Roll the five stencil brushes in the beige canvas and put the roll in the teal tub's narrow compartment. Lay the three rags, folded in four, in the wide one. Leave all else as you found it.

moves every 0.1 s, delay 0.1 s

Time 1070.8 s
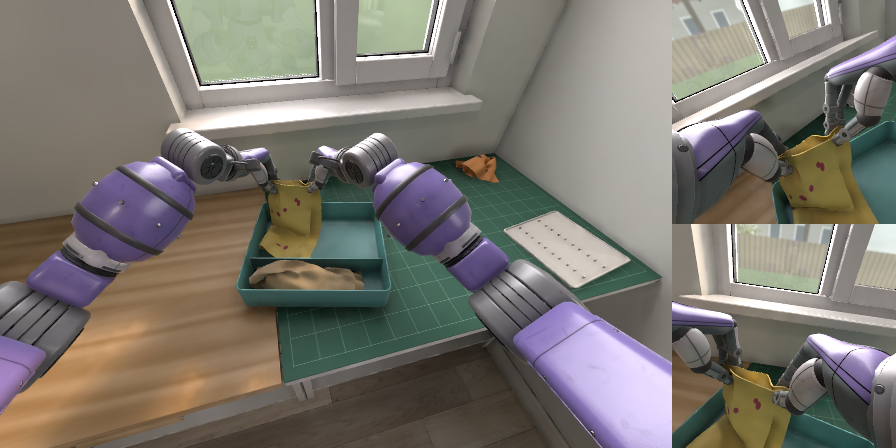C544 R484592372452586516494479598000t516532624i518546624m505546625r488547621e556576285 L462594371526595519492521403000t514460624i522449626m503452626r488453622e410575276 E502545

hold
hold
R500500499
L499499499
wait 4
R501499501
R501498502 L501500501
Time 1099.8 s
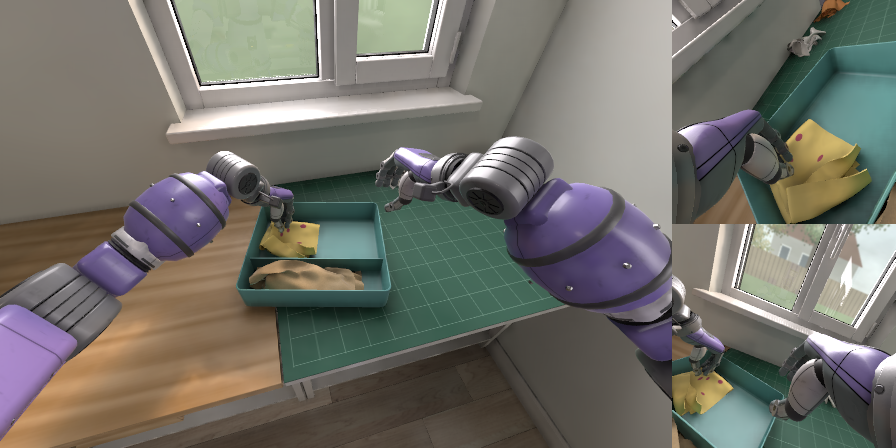C544 R523578344469591528485466593039t515520624i521574626m504574625r487574622e595574265 L465618362496600492462492408003t515462624i521445625m504445625r488444622e417574281 E502545

L499500497t500508500i500491500m500491500r500491500
L499500495t500513500i500486500m500487500r500489500
L499499494t500517500i500483500m500484500r500486500
L499499494t500517500i500483500m500483500r500484500
L499499493r500487500
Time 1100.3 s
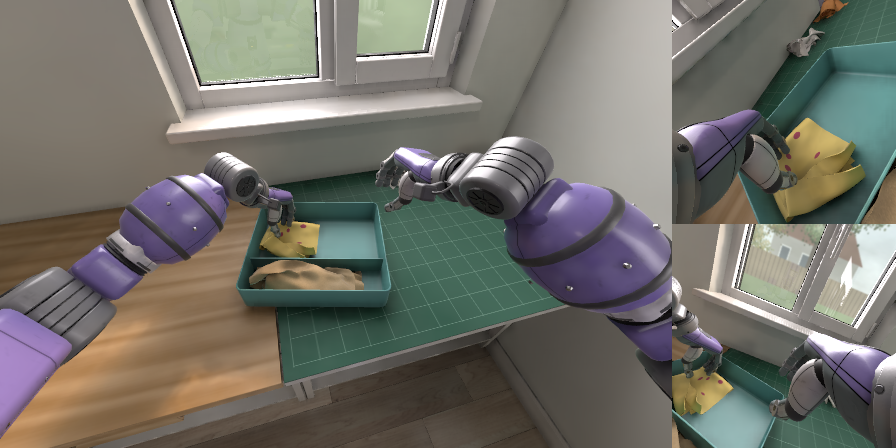C544 R523578344469591528485466593039t515520624i521574626m504574625r487574622e596574265 L465618360496600493462492408034t515478625i521428625m504429625r488430622e415574280 E502545

L499499493
L499499493
L499499494
L499499494
L499499494
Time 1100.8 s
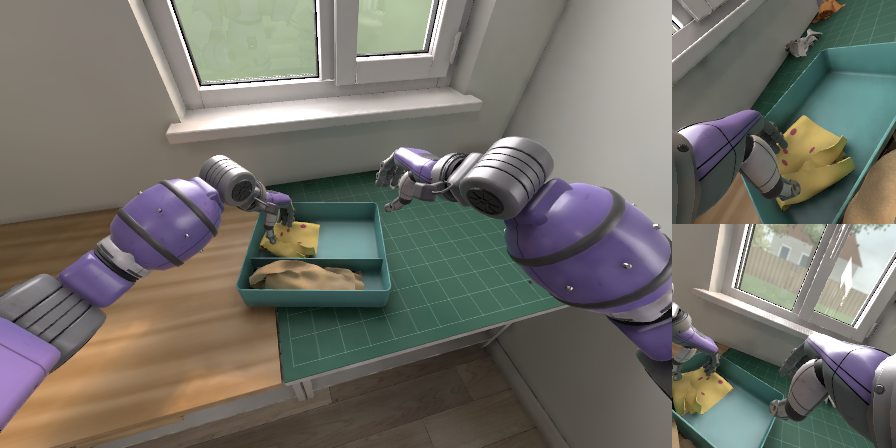C544 R523578344469591528485466593039t515520624i521574626m504574625r487574622e596574265 L464617357496600493462492408052t515486625i521420625m504420625r488419622e413575278 E502545

L500499493
L499499493e494498498
L499500493
L499503496
L500506497
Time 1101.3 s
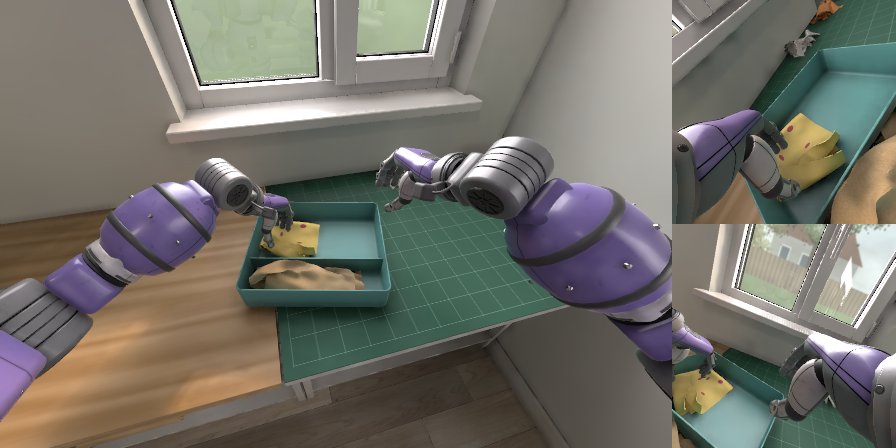C545 R523580348469591528484466592039t515520624i521574626m504574625r487574622e597577270 L464619357496600492463492408052t515486625i521420625m504420625r488419622e411577280 E502545

L500509499
L500510500
L500511500
L500511500
L500509500
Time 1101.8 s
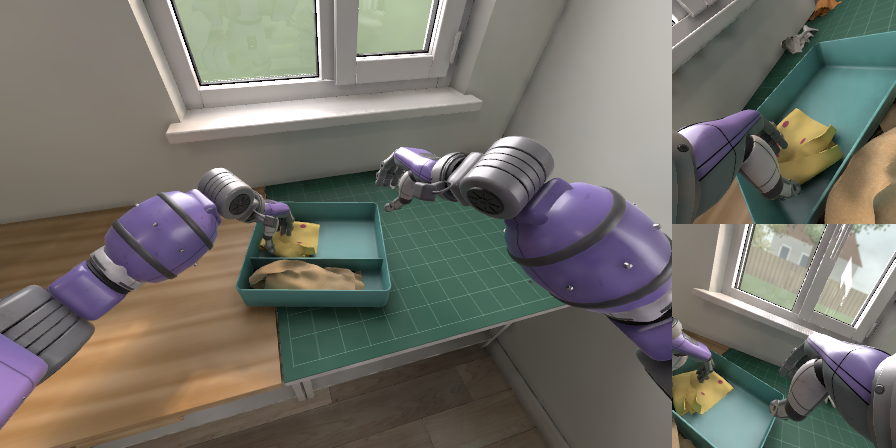C545 R523580348469591528484466592039t515520624i521574626m504574625r487574622e597577270 L464624357496600492463492408052t515486625i521420625m504420625r488419622e412578279 E502545

L500506500
L500503500
hold
hold
L500500499t500495500i500503500m500502500r500503500
L500500498t500493500i500505500m500505500r500505500
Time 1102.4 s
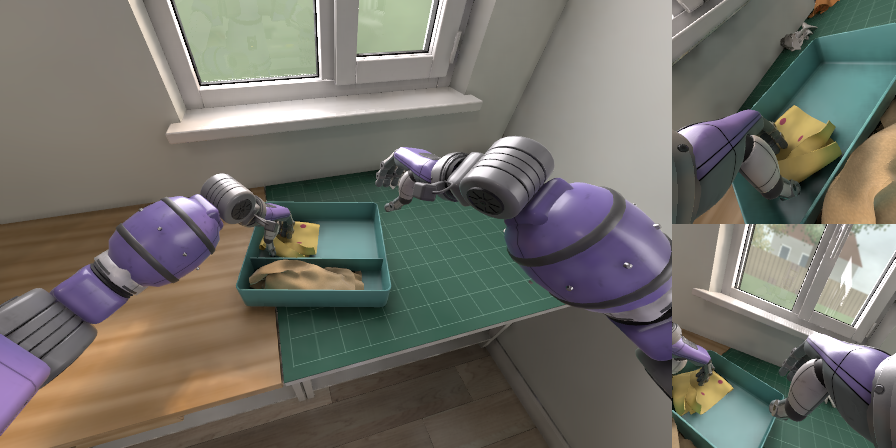C545 R523580348469591528484466592039t515520624i521574626m504574625r487574622e597577270 L464626357496600492463492408051t515486625i521420625m504420625r488420622e412579278 E502545

L499501498r500505500
L499500498t500495500i500505500m500505500r500505500
L499500498t500496500i500504500m500504500r500505500
L499500498t500496500i500504500m500504500r500505500
L499500498t500496499i500504500m500504500r500506500
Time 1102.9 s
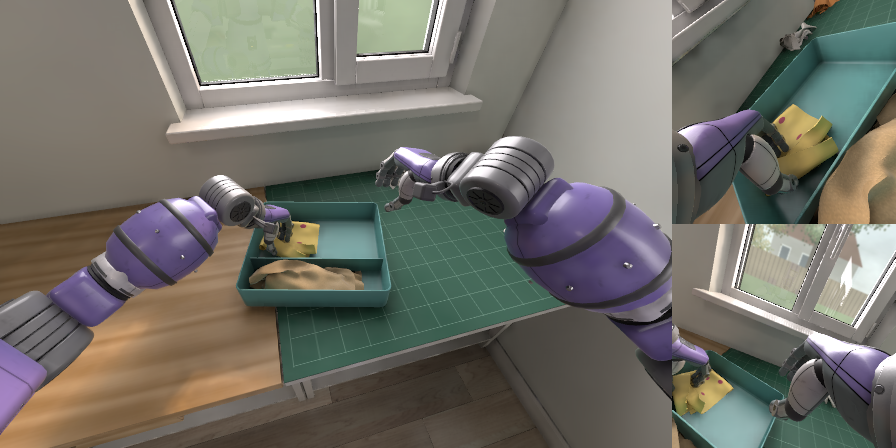C545 R523580348469591528484466592039t515520624i521574626m504574625r487574622e597577270 L464627356496600492463492408036t515478625i521427625m504427625r488428622e411579277 E502545

L499500497t500496499i500504500m500504500r500505500
L498500497t500496500i500504500m500504500r500506500
L498501498i500504500m500504500r500506500
L499501498t500498500i500504500m500504500r500506500
L500500497t500496500i500504500m500504500r500506500
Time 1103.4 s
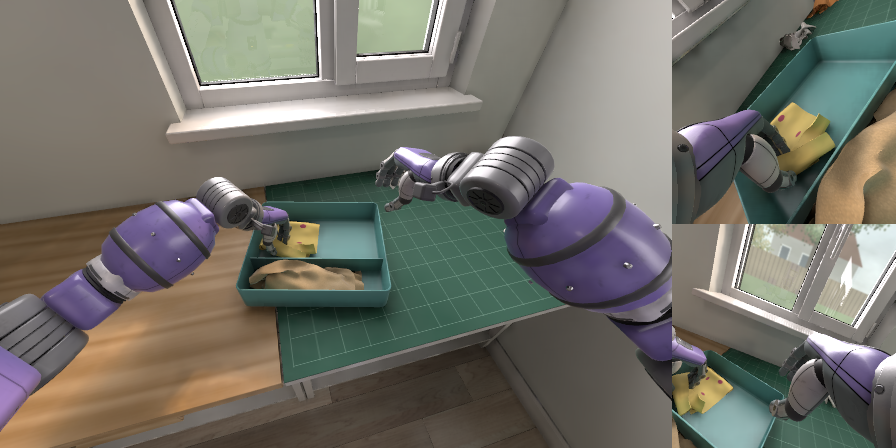C545 R523580348469591528484466592039t515520624i521574626m504574625r487574622e597577270 L463627355496600492463492408024t515472624i521433625m504433625r488436622e410580277 E502545

L499500497t500496500i500504500m500504500r500506500
L499500498i500504500m500504500r500506500
L499501498t500496500i500504500m500504500r500506500
L499500498t500496500i500504500m500504500r500506500
L499500498t500496500i500504500m500504500r500506500
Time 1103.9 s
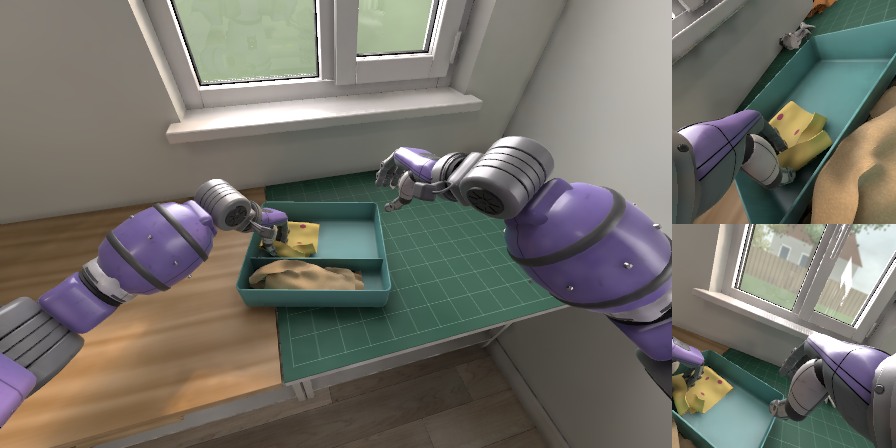C545 R523580348469591528484466592039t515520624i521574626m504574625r487574622e597577270 L463627353496600492463492408013t515467624i521439625m504439625r488446622e410580276 E502545

L499500498t500496500i500504500m500505500r500506499
Lt500495500i500504500m500505500r500505499
Lt500495500i500505500m500505500
L500500500t500495500i500505500m500505500
Lt499494500i500505500m500505500
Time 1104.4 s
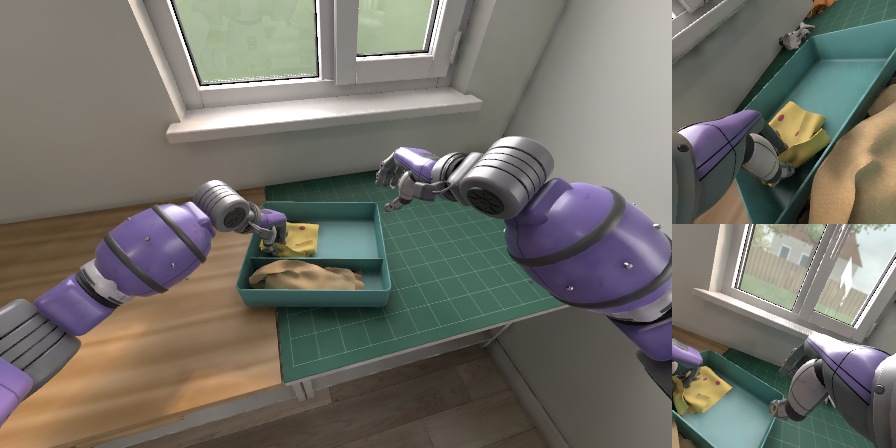C545 R523580348469591528484466592039t515520624i521574626m504574625r487574622e597577270 L463627353497600492463492408001t516462625i521445626m504446625r487453621e409580275 E502545

Lt499493500i500506500m500505500
Lt500492499i500507498m500506499
Lt501490497i499507498m500504499
Lt502474491i498515494m501509496
Lt504461483i497521490m501512494
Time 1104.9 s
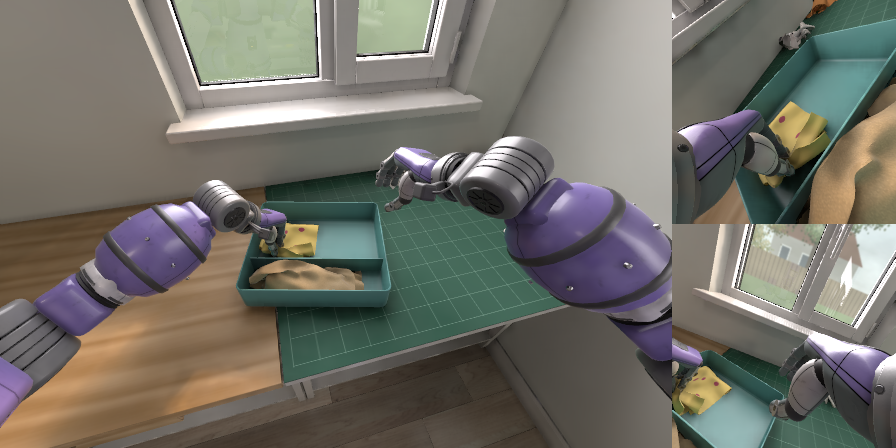C545 R523580348469591528484466592039t515520624i521574626m504574625r487574622e597577270 L463627353496600492463492408000t515462626i521448626m504450626r487453621e409580275 E502545

Lt505458480i497524488m501513493
Li497525488
L500500500
L500498500
L501496501
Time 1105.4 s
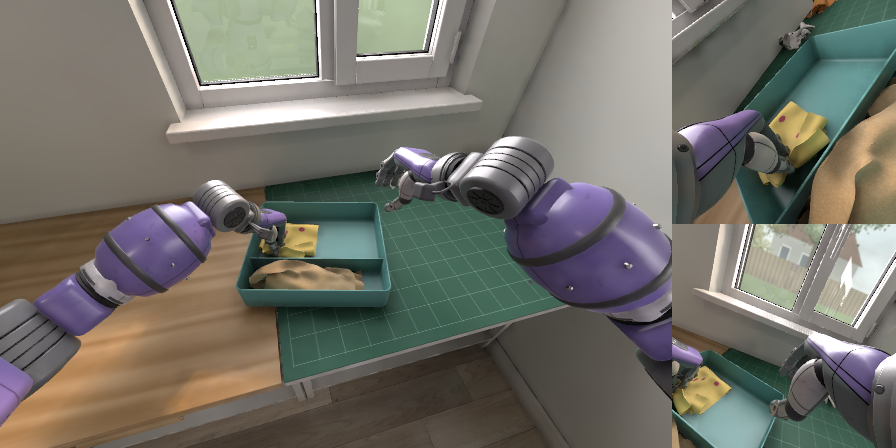C545 R523580348469591528484466592039t515520624i521574626m504574625r487574622e597577270 L463627353496600492463492408000t517459626i522447627m507450627r487453621e409580275 E502545

L501493502
L501491503
L501489503
L501491503
L501492502
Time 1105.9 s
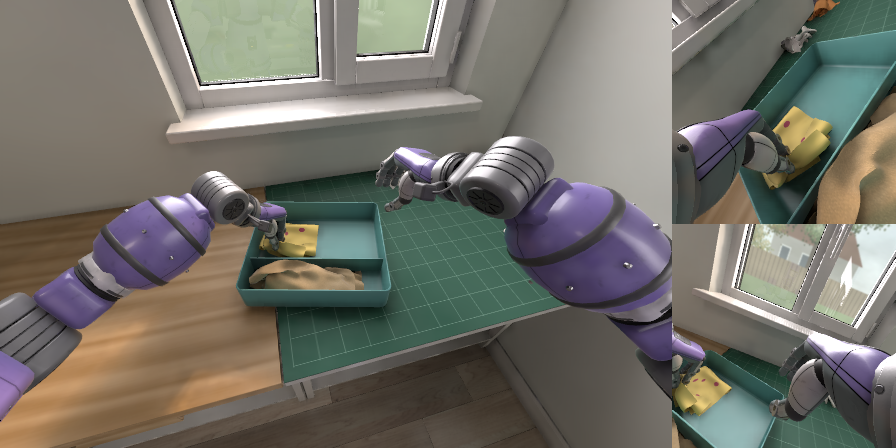C545 R523580348469591528484466592039t515520624i521574626m504574625r487574622e597577270 L463622354496600492463492408000t517459626i522447627m507450627r487453621e409579276 E502545

L501494502
hold
hold
hold
L500498501500499499500
L500496503501499499500
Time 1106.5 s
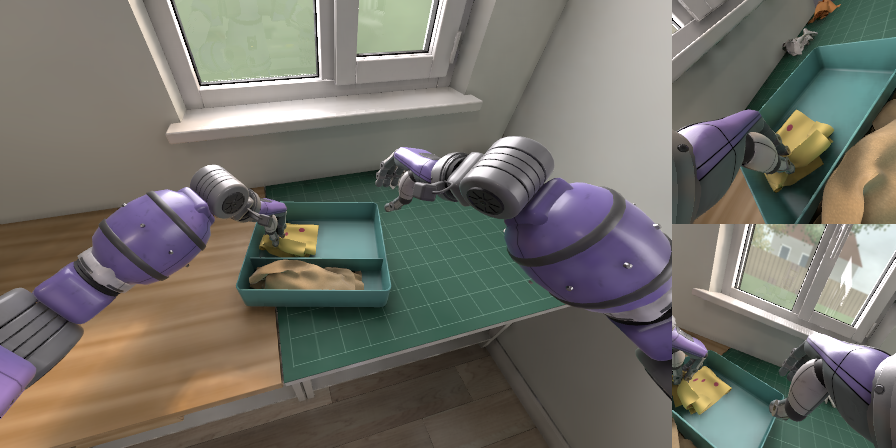C545 R523580348469591528484466592039t515520624i521574626m504574625r487574622e597577270 L463620355496600492463492408000t517459626i522447627m507450627r487453621e409578277 E502545

L501492506503499499500
L501489508504498499500
L501488508504498498500
L500488508504498498500
L500488508504498499500
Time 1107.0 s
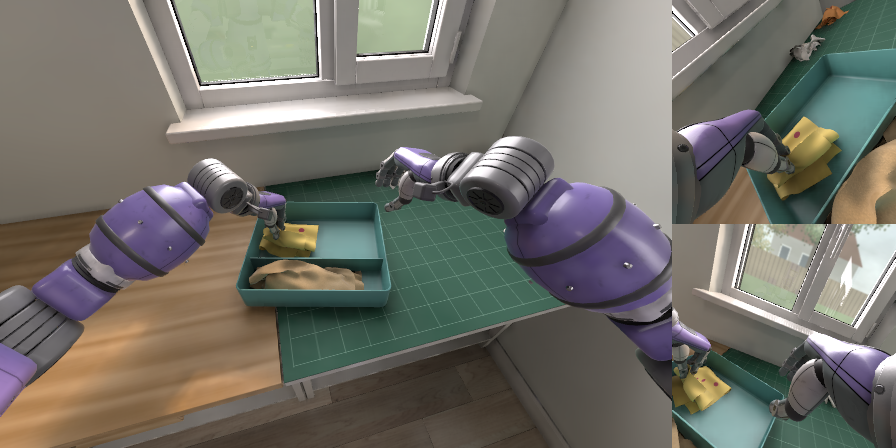C545 R523580348469591528484466592039t515520624i521574626m504574625r487574622e597577270 L464616358499600497465497406000t517459626i522447627m507450627r487453621e410577278 E502545

L500488509505497499500
L501489509504497498500
L501490509504498498500
L501491510504498499500
L501492511504498499500
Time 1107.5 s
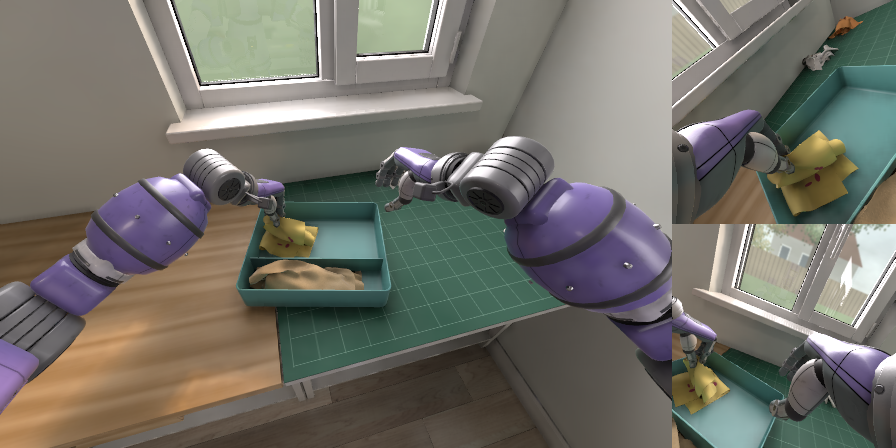C545 R523580348469591528484466592039t515520624i521574626m504574625r487574622e597577270 L464610362502600504469505405000t517459626i522447627m507450627r487453621e410576279 E502545

L501493512504498499500
L500494512504498499500
L500494512503498499500
L501493513504498499500
L501493513504498499500e504496506
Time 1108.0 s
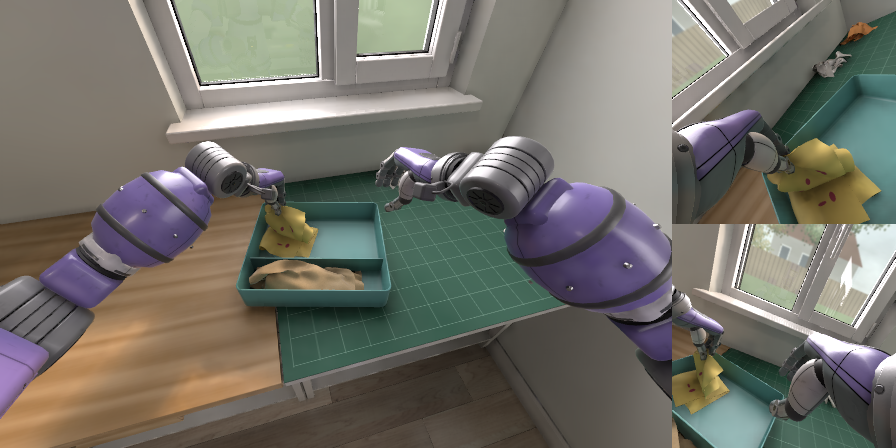C545 R523580348469591528484466592039t515520624i521574626m504574625r487574622e597577270 L464607369503599511473512405000t517459626i522447627m507450627r487453621e412576281 E502545

L501494512503498499500
L500495510503498499500
L500497507
L500498504501499500500
hold
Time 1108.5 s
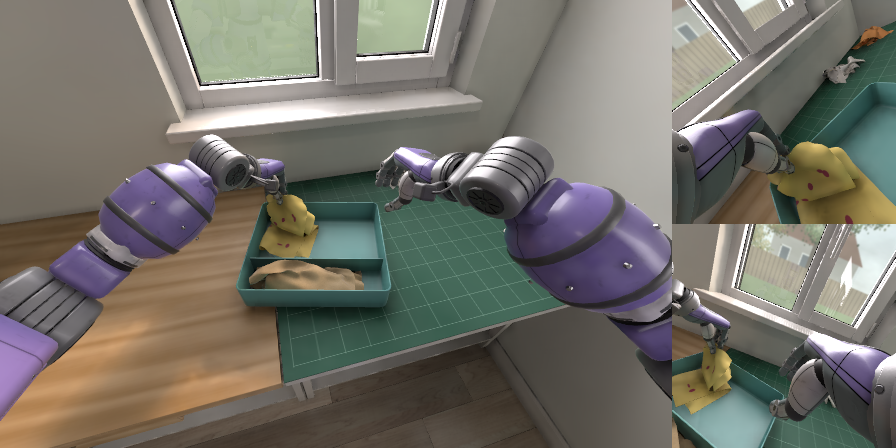C545 R523580348469591528484466592039t515520624i521574626m504574625r487574622e597577270 L464604375504599516476517404000t517459626i522447627m507450627r487453621e414575283 E502545

hold
hold
hold
hold
hold
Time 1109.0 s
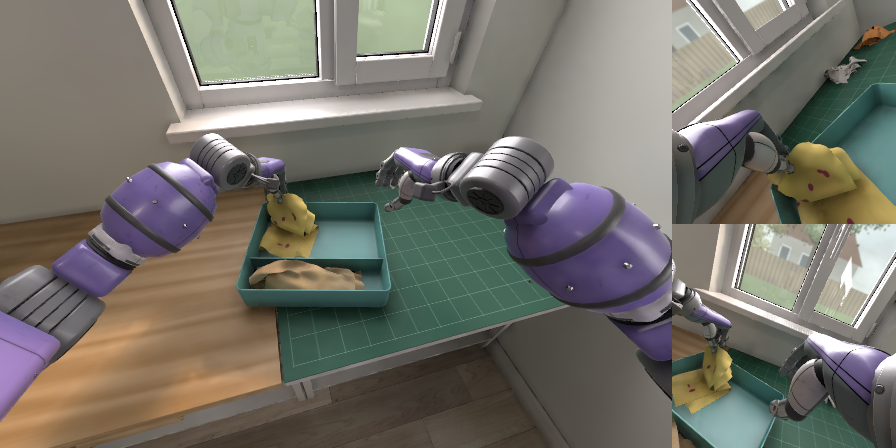C545 R523580348469591528484466592039t515520624i521574626m504574625r487574622e597577270 L465604375504598517476517404000t517459626i522447627m507450627r487453621e414575283 E502545

hold
L500501497502500499500
L499503494503500499500
L498505490505500499500
L498506488507500498500
L498507487508500498500
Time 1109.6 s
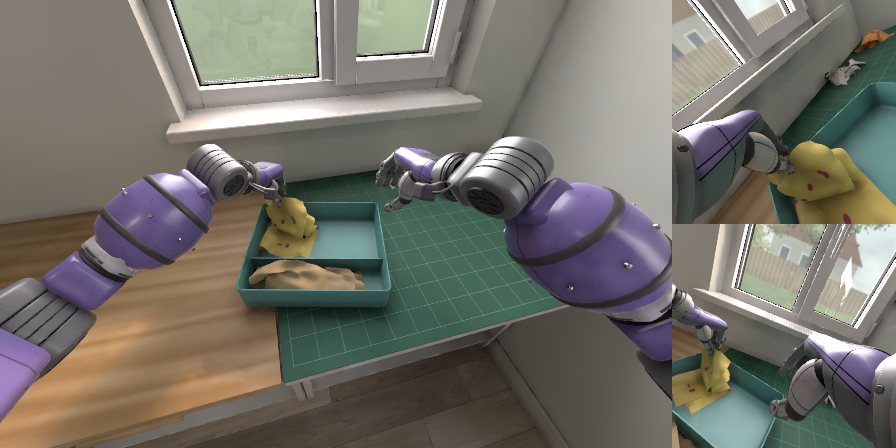C544 R523578344469591528485466593039t515520624i521574626m504574625r487574622e596574265 L464603368505597522476523406000t517459626i522447627m507450627r487453621e411575277 E502545

L498507487508500498500
L498508488507501498500
L499510489506502498500
L498511490505503498500
L498511490505503498500
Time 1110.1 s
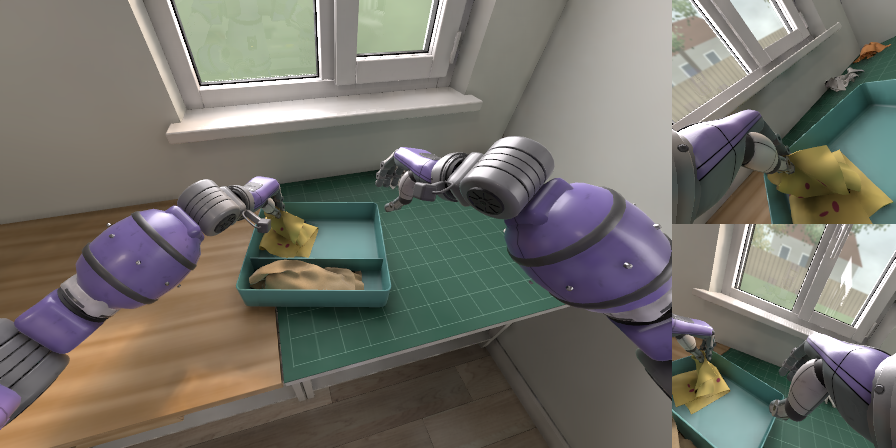C545 R523580348469591528484466592039t515520624i521574626m504574625r487574622e597577270 L464609366509593534476536410000t517459626i522447626m507450627r487453621e407582270 E502545

L498511490505502499500
L499511489506502499500
L499511490505503498500
L498512491505503498500
L498513493504502499500
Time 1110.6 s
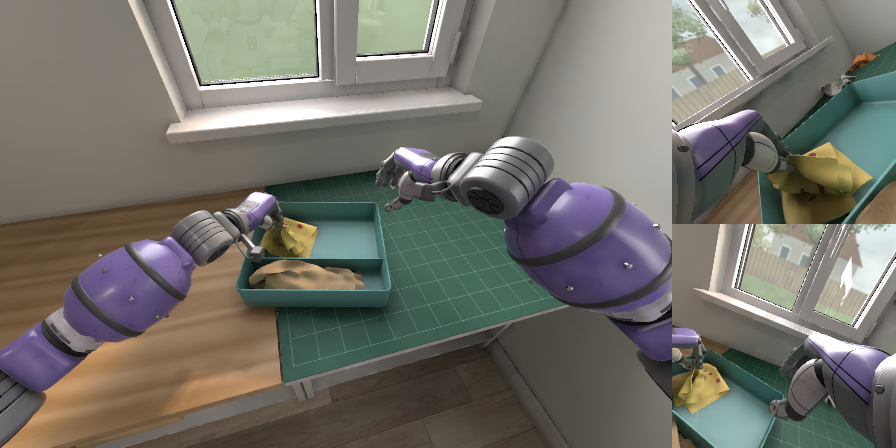C545 R523580348469591528484466592039t515520624i521574626m504574625r487574622e597577270 L463615362514590542473544415000t517460626i522447626m507450626r487453621e404586262 E502545

L498513494503502499500
L498513494502502499500
L498513495502501499500
L499511496502501500500
L500508497
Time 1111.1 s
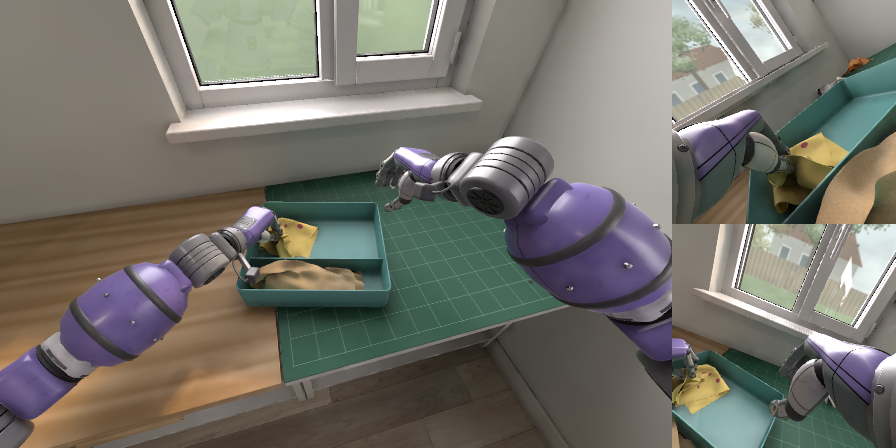C544 R523578344469591528485466593039t515520624i521574626m504574625r487574622e596574265 L461619355517587546470549418000t517460626i522447626m507450626r487453621e401587253 E502545

hold
hold
hold
hold
L500498501499498500500
L501495502498496500500e502500504
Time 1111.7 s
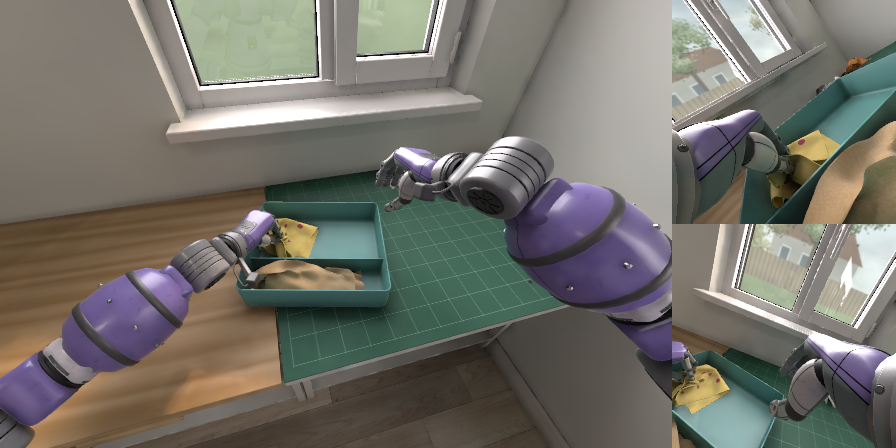C545 R523580348469591528484466592039t515520624i521574626m504574625r487574622e597577270 L462623358516587547471550418000t517460626i522447626m507450626r487453621e403590255 E502545

L503492503496493500500
L504490504495491501500
L504489505495490502500
L503489505494489502500
L504490505494489501500
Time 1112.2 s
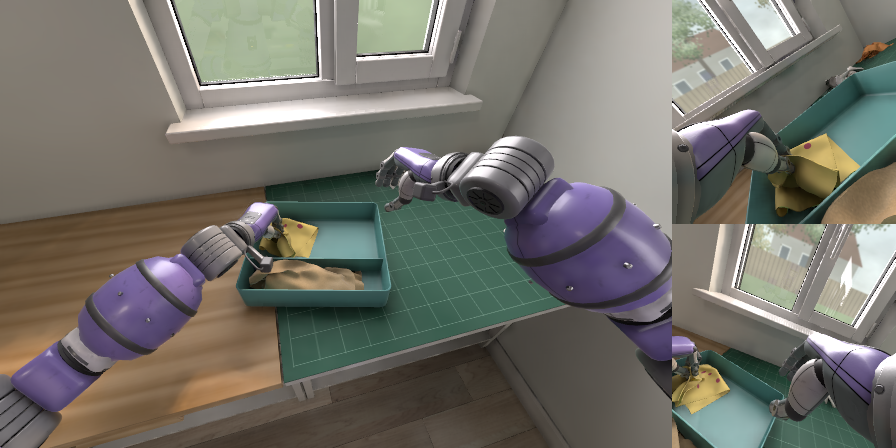C545 R523580348469591528484466592039t515520624i521574626m504574625r487574622e597577270 L463618360509590542482543411000t517460626i522447626m507451626r487453621e407591258 E502545

L504492504494490501500
L505495503495490501500
L505498503495489501500
L505500502495489500500
L505500502495490500500
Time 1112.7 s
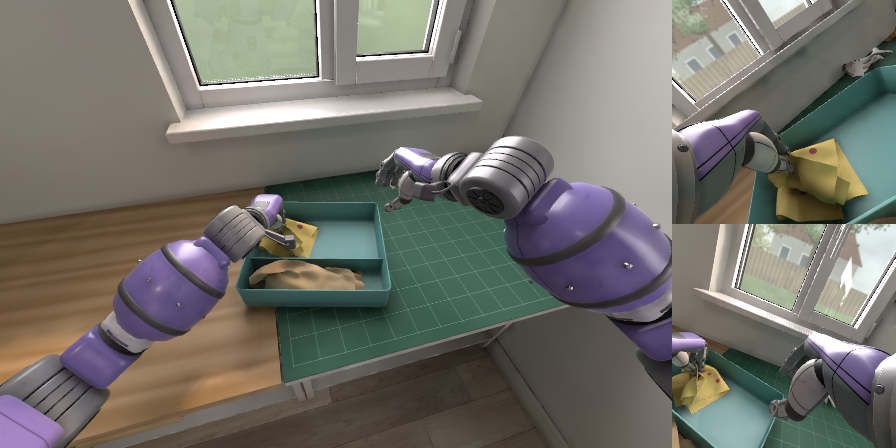C545 R523580348469591528484466592039t515520624i521574626m504574625r487574622e597577270 L465616361500594533500533406000t517459626i522447626m507451626r487453621e416594265 E502545

L504499501496492500500
L503499501497494500500
hold
L501500500499499501500
hold
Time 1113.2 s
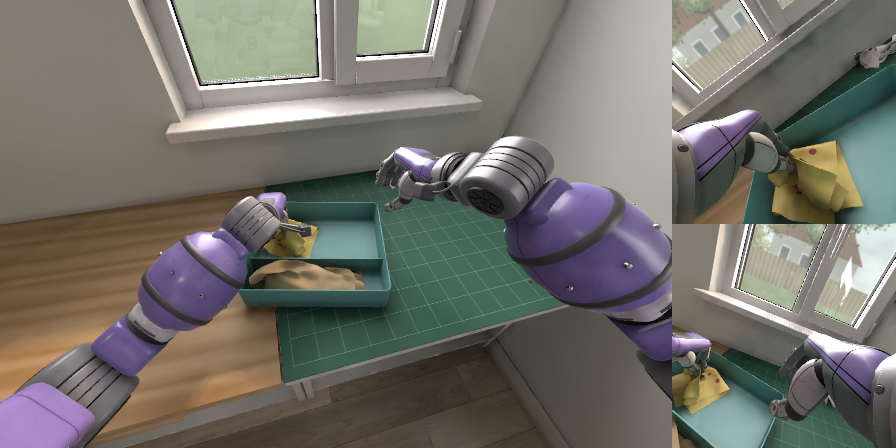C545 R523580348469591528484466592039t515520624i521574626m504574625r487574622e597577270 L466615362497596528510528405000t517459626i522447626m507451626r487453621e423595268 E502545

L500500500
hold
hold
hold
L500502498
L500504496501500500500
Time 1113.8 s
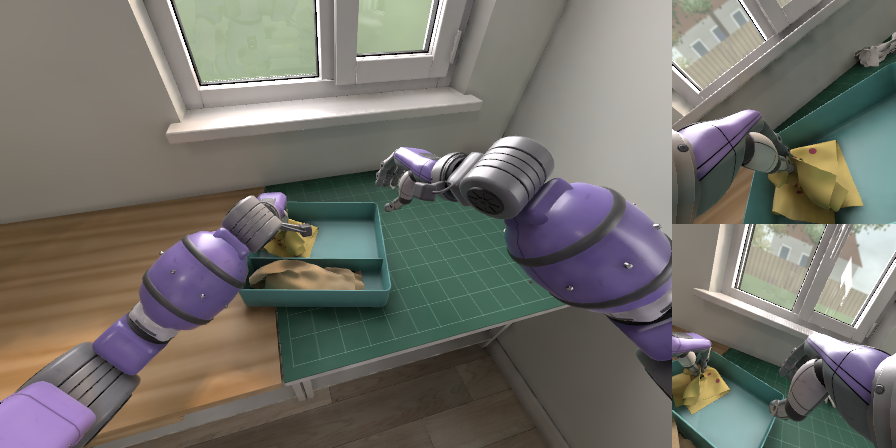C545 R523580348469591528484466592039t515520624i521574626m504574625r487574622e597577270 L466615362497596528510528404000t517459626i522447626m507451626r487453621e423595269 E502545

L500506494
L500507493502500500500
L500508492502500500500
L501508492502500500500
L500509492
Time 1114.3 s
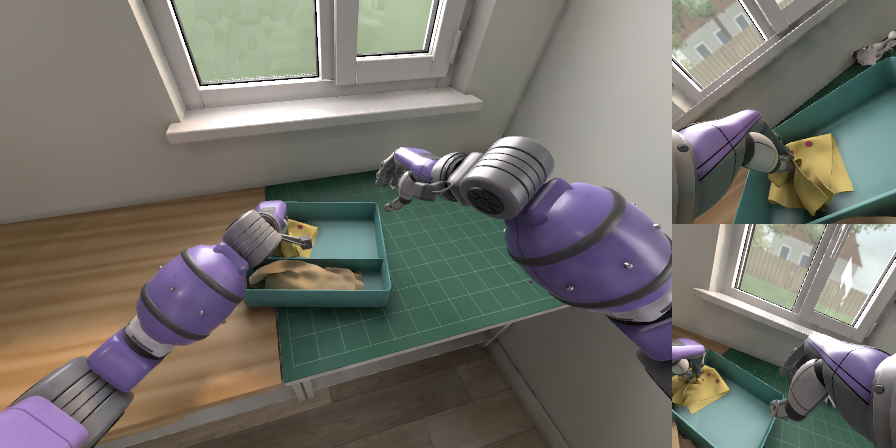C545 R523580348469591528484466592039t515520624i521574626m504574625r487574622e597577270 L466619358497595530510530405000t517459626i522447626m507451626r487453621e422597265 E502545

L500509493e496501494
L499509494
L499509494
L499509495
L499506496
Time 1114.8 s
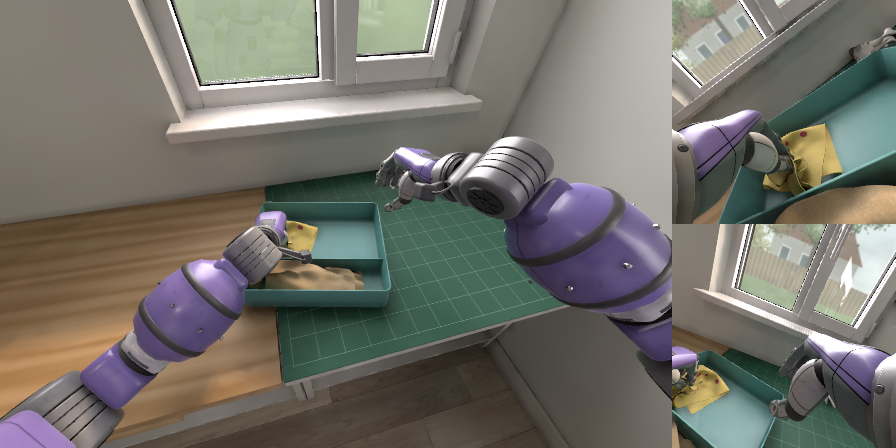C544 R523578344469591528485466593039t515520624i521574626m504574625r487574622e596574265 L466621351497595531509531405000t517459626i522447626m507451626r487453621e419596258 E502545

hold
hold
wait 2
L500497502499501500500
L500494505498501500500
L500490508497502500500
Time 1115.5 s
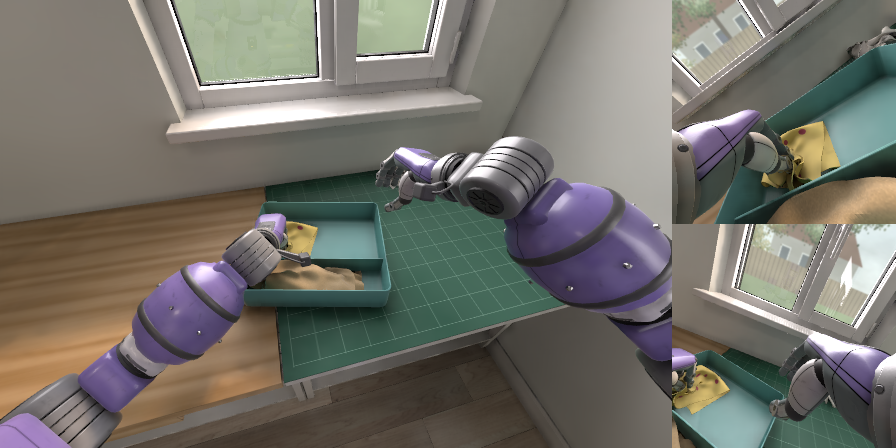C544 R523578344469591528485466593039t515520624i521574626m504574625r487574622e595574265 L465622351497595530508530405000t517459626i522447626m507451626r487453621e418596257 E502545

L500487509496503500500
L499485510495504500500
L499485511495504499500
L500485511495503499500
L500486511495503500500
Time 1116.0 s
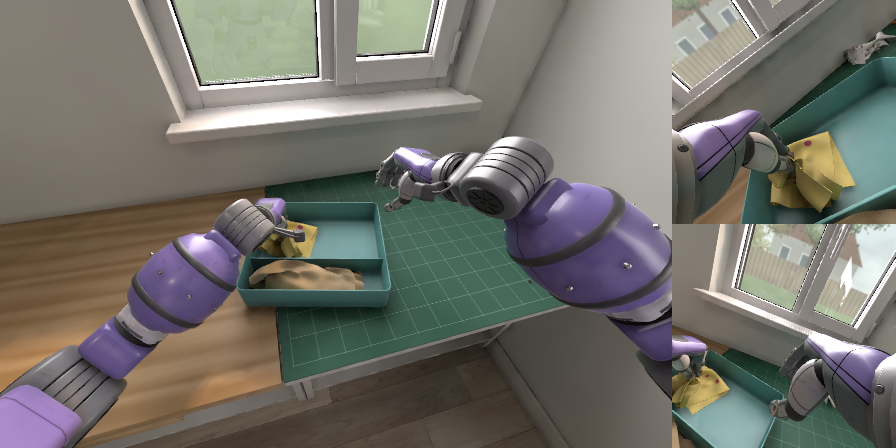C544 R523578344469591529485466593039t515520624i521574626m504574625r487574622e596574265 L465615356499597523503523403000t517459626i522447626m507451626r487453621e418592264 E502545

L500486511495504500500
L499487513496504500500
L499488514497505500500
L500490514497505500500
L500490515497505500500
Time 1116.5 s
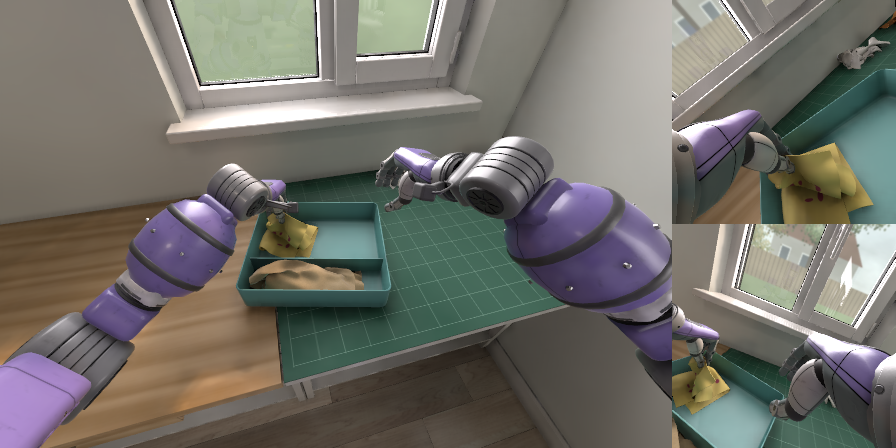C544 R523578344469591528485466593039t515520624i521574626m504574625r487574622e596574265 L465608362500599515495515401000t517459626i522447626m507450627r487453621e419586272 E502545

L500490516497505500500
L499490515497505500500
L499491514497504500500m498513493
L499495509498503500500
L500500501500503500500
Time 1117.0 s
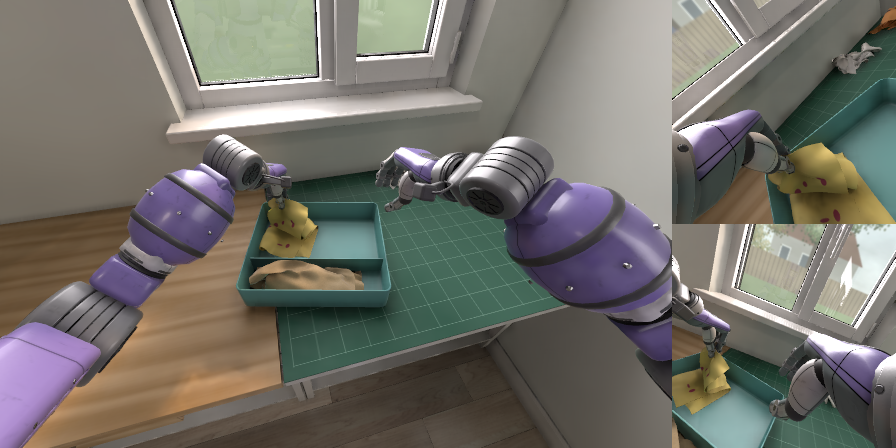C544 R523578344469591529485466593039t515520624i521574626m504574625r487574622e595574265 L465603369501600510487510401000t517459626i522447626m506450627r487453621e422580279 E502545

L499506494
L498510489502500500500
L499512487502500500500
L499511487503500499500
L499510489
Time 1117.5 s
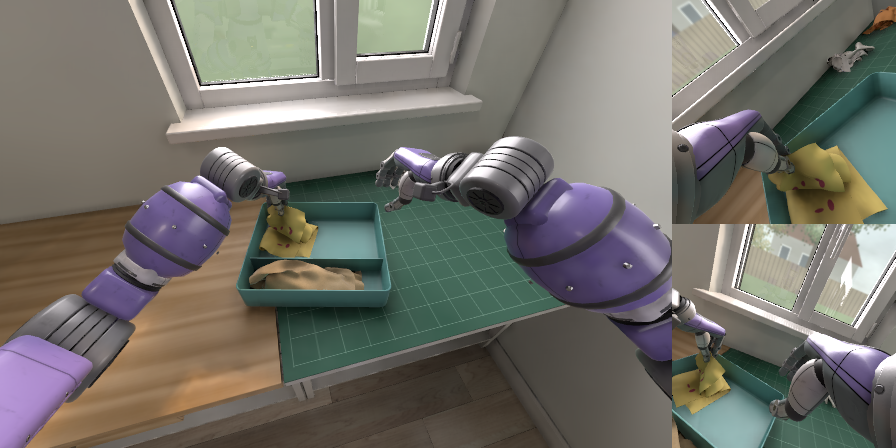C544 R523578344469591528485466593039t515520624i521574626m504574625r487574622e596574265 L465607365502599512485512402000t517459626i522447626m505451627r487453621e419582276 E502545

L499507492501500500500
Le496500498
L500502499
hold
L500500500
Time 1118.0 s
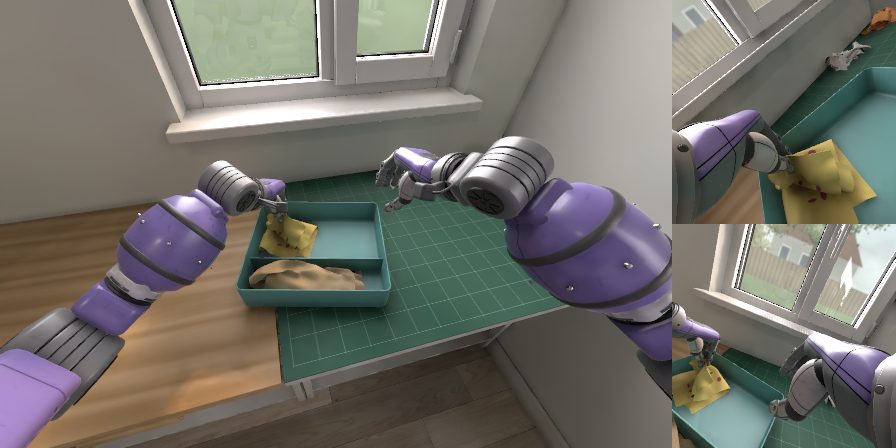C545 R523580348469591528484466592039t515520624i521574626m504574625r487574622e597577270 L465612366502599514486514402000t517459626i522447626m505451627r487453621e418586276 E502545

hold
hold
hold
hold
hold
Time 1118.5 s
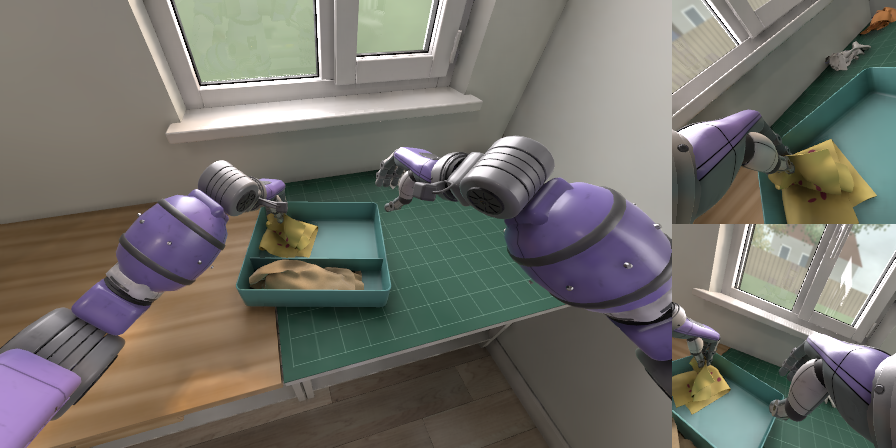C545 R523580348469591528484466592039t515520624i521574626m504574625r487574622e597577270 L465612366502599514486514402000t517459626i522447626m505451627r487453621e418586276 E502545

hold
L502499502500499500500
L505497503499499500500
L508494506498498500500
L510492507498497500500
L511492508498497501500
L510493508498497501500
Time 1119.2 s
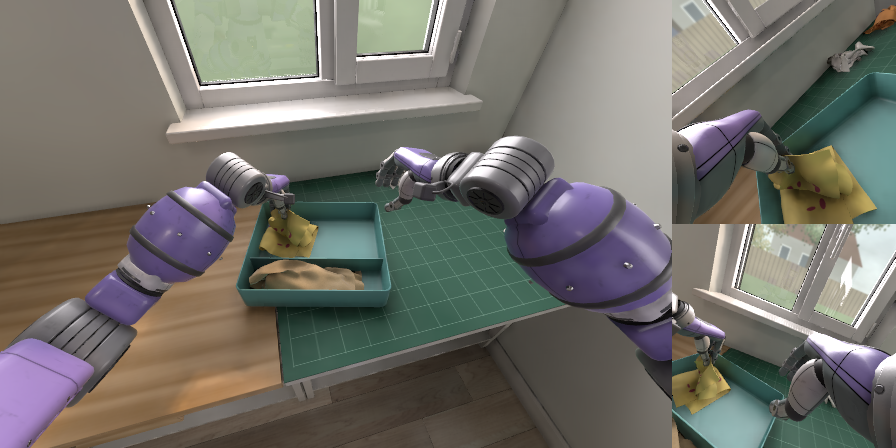C545 R523580348469591528484466592039t515520624i521574626m504574625r487574622e597577270 L468610368502599512489512401000t517459626i522447626m505451627r487453621e422585279 E502545

L509496505499497500500
L507500499501498500500
L505505494504499499500
L503509490507500499500
L502512488507500499500
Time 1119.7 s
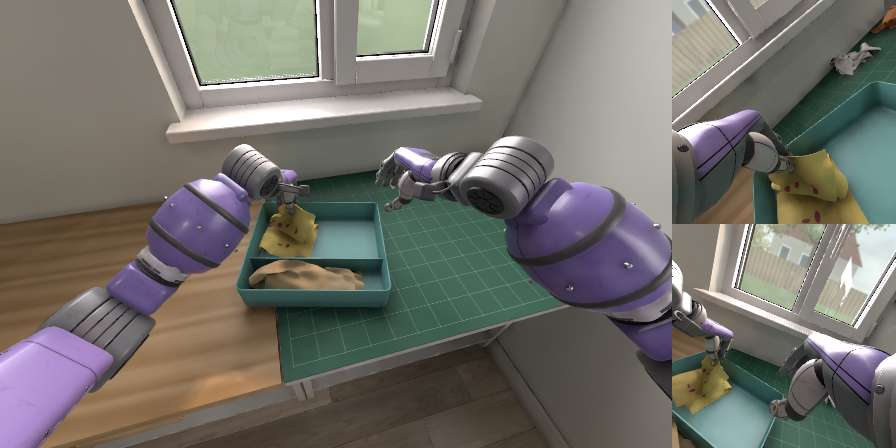C545 R523580348469591528484466592039t515520624i521574626m504574625r487574622e597577270 L472608369501599513493513401000t517459626i522447626m505451627r487453621e426585281 E502545

L502512488507500500500
L501512489507500500500
L500512489507501499500
L499513490508501499500
L498513490508501499500
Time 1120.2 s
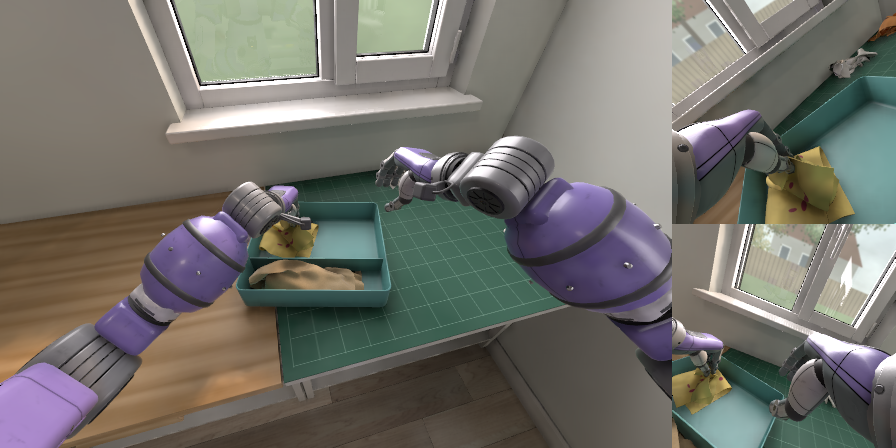C545 R523580348469591528484466592039t515520624i521574626m504574625r487574622e597577270 L473614364502597525493525404000t517459626i522447626m505451626r487453621e422592272 E502545

L498513490508502499500
L497512490508502499500
L497511492507501500500
L498508494505501500500
hold
